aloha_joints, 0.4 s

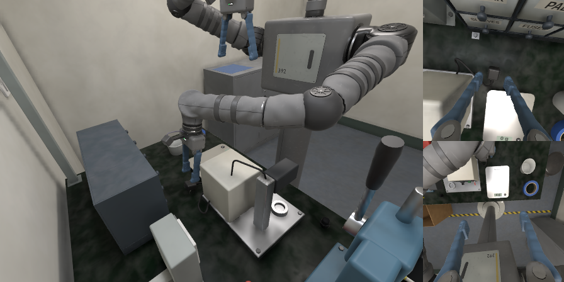R joints 121 34 -78 119 -97 126 -134, 327 -94 439, 0 0 -100, 3 -100 0, 124. L joints 77 2 -89 72 -143 99 33, 585 -82 86, 19 -1 -98, -14 -99 -1, 53. Camera 842 383 553, -52 -66 -54, -75 65 -7
[1.348, 0.038, -1.549, 1.264, -2.495, 1.734, 0.570, 0.43, 2.109, 0.586, -1.363, 2.077, -1.694, 2.195, -2.339, 1.00]

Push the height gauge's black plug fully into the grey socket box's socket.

[1.286, 0.025, -1.555, 1.196, -2.502, 1.656, 0.555, 0.43, 2.109, 0.586, -1.363, 2.077, -1.694, 2.195, -2.339, 1.00]
